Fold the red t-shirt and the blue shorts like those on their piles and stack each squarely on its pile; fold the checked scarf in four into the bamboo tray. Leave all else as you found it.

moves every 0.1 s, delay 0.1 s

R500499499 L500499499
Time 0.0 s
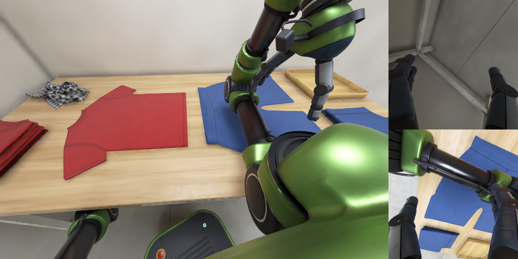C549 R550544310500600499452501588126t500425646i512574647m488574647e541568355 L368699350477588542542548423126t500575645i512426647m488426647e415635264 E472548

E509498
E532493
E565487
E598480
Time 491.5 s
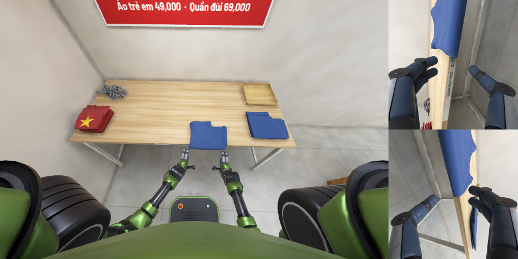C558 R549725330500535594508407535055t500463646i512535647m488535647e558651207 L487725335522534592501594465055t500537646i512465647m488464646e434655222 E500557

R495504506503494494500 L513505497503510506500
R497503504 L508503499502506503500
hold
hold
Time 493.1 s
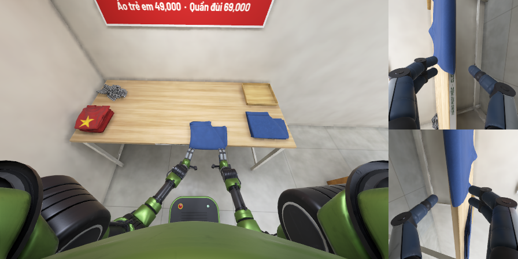C558 R547728337495531595498405531055t500463646i512535647m488535647e557653214 L493728339533531589489595471055t500537646i512465647m488464646e437656227 E500557

R500501522 L508500522
R500500521501500500500 L507500520
R499499519 L507499518
R499499515 L505500514
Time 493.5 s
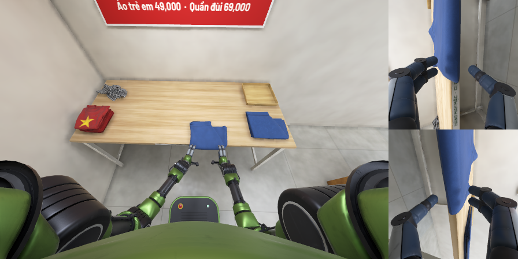C558 R547729344495531595498405530055t500463646i512535647m488535647e556655220 L496728345532531590489595471055t500537646i512465647m488464646e441656232 E500557

R499499512 L504499511
hold
hold
L501499500
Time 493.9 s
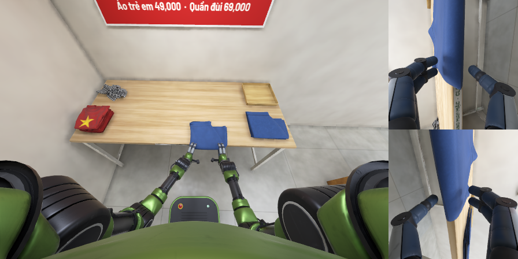C558 R547729348495530595498405530055t500463646i512535647m488535647e556655224 L497728349532531589489595471055t500537646i512465647m488464646e443657236 E500557

R500499500
hold
hold
hold
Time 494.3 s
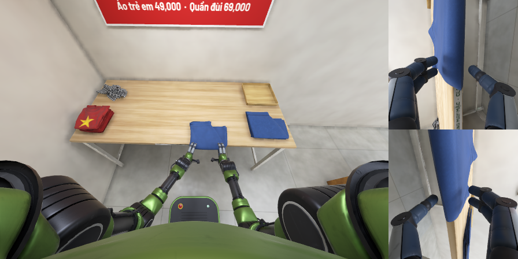C558 R547729348495530595498405530055t500463646i512535647m488535647e556655224 L497728349532531589489595471055t500537646i512465647m488464646e443657236 E500557

hold
R499498499t500505500i500495500m500495500 L499499499t500495500i500505500m500505500
R499497498499500500500 L499498498500500499500
R499496498t500505500i500495500m500495500 L499497498t500495500i500505500
Rt500505500i500494500m500495500 Lt500495500i500505500m500505500
Rt500505500i500494500m500495500 Lt500495500i500505500m500505500
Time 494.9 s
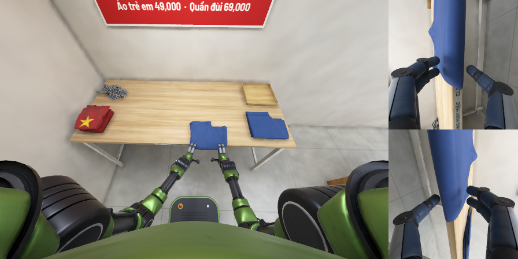C558 R547728348495531595498405531047t500468646i512531647m488531647e556655224 L497728349532531589489595471047t500532646i512469647m488468647e443657236 E500557

Rt500506500i500494500m500495500 L500498499t500495500i500505500m500505500
Rt500506500i500494500m500495500 Lt500495500i500505500m500505500
R500499499t500506500i500494500m500495500 Lt500495500i500505500m500505500
Rt500506500i500494500m500495500 Lt500495500i500505500m500505500
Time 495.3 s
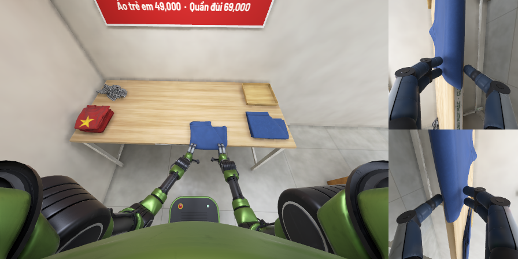C558 R547728348495531595498405531035t500474646i512525647m488526647e556655224 L497727349533531589490595471036t500527646i512474647m488474646e443657236 E500557

Rt500506500i500494500m500495500 Lt500495500i500505500m500505500
Rt500506500i500494500m500495500 Lt500495500i500505500m500505500
Rt500506500i500494500m500495500 Lt500495500i500505500m500505500
Rt500506500i500494500m500495500 Lt500495500i500505500m500505500
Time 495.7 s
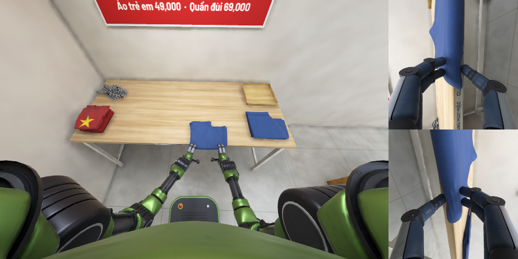C558 R547728348495531595498405531022t500480646i512518647m488520647e556655224 L497727349533531589490595471025t500521646i512479647m488479647e443657236 E500557

R501499499t500506500i500494500m500495500 Lt500495500i500505500m500505500
Rt500506500i500493500m500494500 Lt500495500i500505500m500505500
Rt500506499i500493499m500494499 Lt500494500i500505500m500505500
R500499499t500507499i500493499m500494499 Lt500494500i500506500m500505500
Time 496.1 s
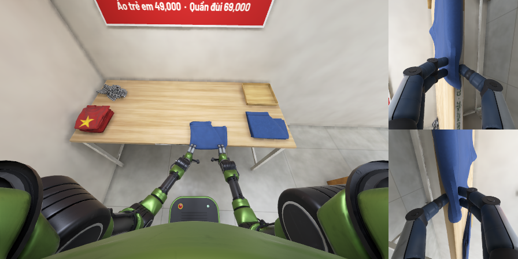C558 R547728348495531595498405531011t500486646i512513648m488515647e556655224 L497727349533531589490595471015t500516646i512484647m488484647e443657236 E500557

Rt500507499i500492499m500494500 Lt500494500i500506500m500506500
Rt500502499 Lt500493499i500507499m500506499
Ri500497498m500493499 Lt500498499i500508499m500507499
Rm500492499 Li500509499m500508499
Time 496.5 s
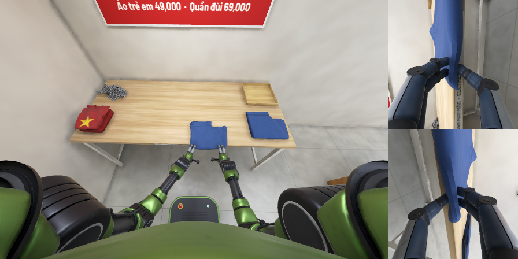C558 R547728348495531595498405531007t500487647i512510649m488512648e556655224 L497727349533531589490595471008t500512647i512487648m488487648e443657236 E500557

Rm500492499 Li500504498
Ri500498499m500492499 Lm500508499
Rt500505498i500497499m500496498 Lm500509499
Rt500517493i500488495m500488494 Lm500509498
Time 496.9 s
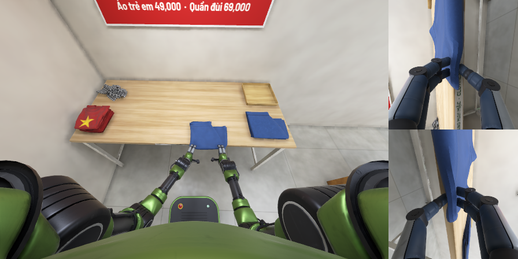C558 R547728348495531595498405531008t500485647i512511647m488508648e556655224 L497727349533531589490595471008t500515647i512488648m488490648e443657236 E500557

Rt500528485i500479490m500479488 Lt500486494i500513495m500513494
Rt500534478i500473485m500473484 Lt500474486i500522490m500521488
Rt500533479i500475486 Lt500466479i500529485m500528483
hold
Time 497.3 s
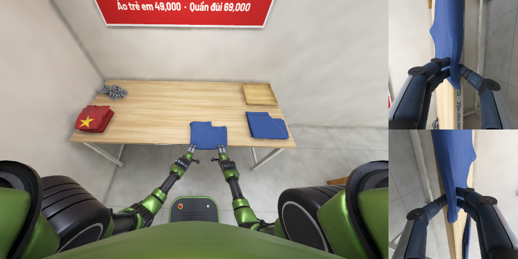C558 R547727348495531595498405531004t500487646i512508646m488508647e556655224 L497727349533531589490595471005t500513646i512489647m488492648e443657236 E500557

Ri500476487
R500499499 L499499499m500528484
R500494499 L499495499
R500488500 L500489500
R499480501 L500481502499499500500
R499473503 L501473504
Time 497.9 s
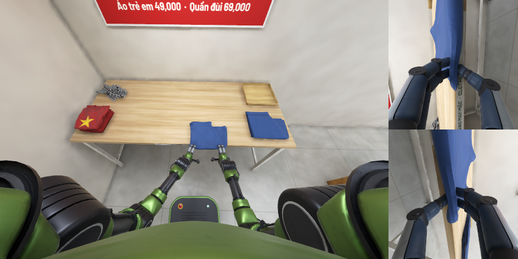C558 R547726348495531595498405531003t500488645i512508646m488508647e556655223 L497726349533531589490595471004t500512645i512490647m488492648e443657235 E500557

R500466506499500500500 L501467508498500501500
R501463510498500500500 L501463511498500501500
R501461515497500500500 L501461516498500501500
R501461519497500500500 L502461519497500501500
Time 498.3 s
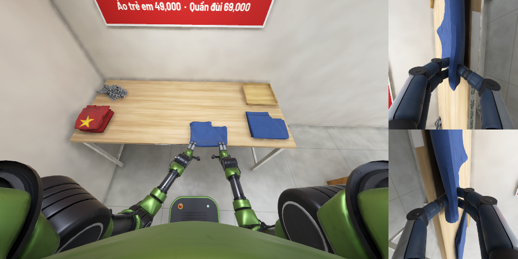C558 R547717350495532595498405532003t500488645i512508646m488508647e556655222 L497717351532533589489595469004t500512645i512490647m488492648e442657234 E500557

R502461522497500500500 L502461523497500501500
R502462524497500500500 L503462525497500501500
R502462526497500500500 L503462525497500501500
R502462526497500500500 L503462525498500501500
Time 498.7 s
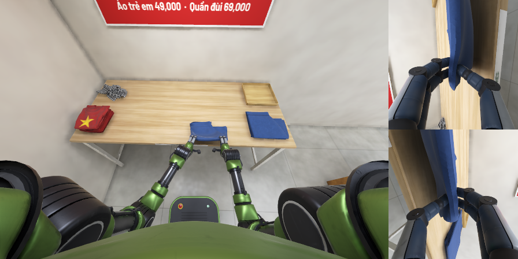C558 R547705357495536593498407536003t500488645i512508646m488508647e556656226 L498705358532536588488593466004t500512645i512490647m488492648e444657238 E500557

R503461525497500500500 L503462524497500502500
R503461523497500500500 L503461524
R504460522497500500500 L504461523497500502500
R504460522497500500500 L504460522497500501500
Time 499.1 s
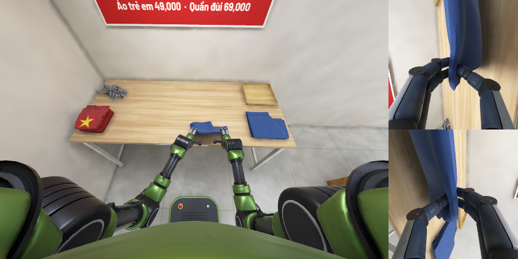C558 R548693365495539592498408539003t500488645i512508646m488508647e555657234 L499693366531539587487592463004t500512645i512490647m488492648e448656245 E500557

R504459522497500500500 L504460522497499501500
R505459522496500500500 L505459522497500501500
R505460522496500499500 L505460522497500501500
R506460521496500499500 L506460522496500501500
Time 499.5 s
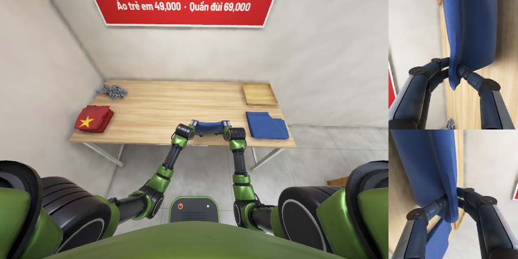C558 R549681372495542590498409542003t500488645i512508646m488508647e554656244 L500681373530542585486591460004t500512645i512490647m488492648e451655254 E500557

R507461521 L507461521496500501500
R509462521497500500500 L508462521497500502500
R510464520497500500500 L509464520497500502500
R511465519496500500500 L511465520497500501500
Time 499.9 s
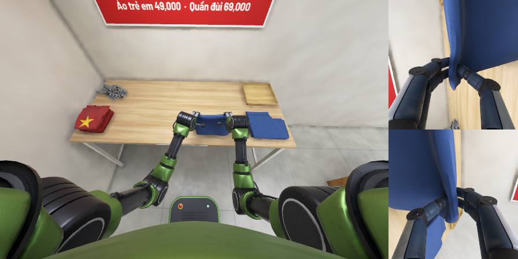C558 R552669379495546589498411546003t500488645i512508646m488508647e555655256 L502669380530546583485589456004t500512645i512490647m488492648e456652265 E500557

R515467519 L515467519
R519470518 L519469518498500501500
R523473516499500500500 L522473516
R524477513499500500500 L523477513499500501500
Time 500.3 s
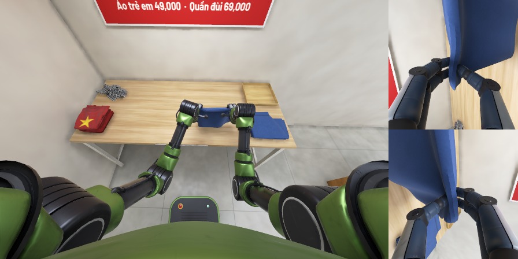C558 R556659386495549587498413549003t500488645i512508646m488508647e556652267 L507659387529549582484587454004t500512645i512490647m488492648e461647275 E500557

R521482509 L521483509
R516487506499500500500 L515487506
L509492503
hold
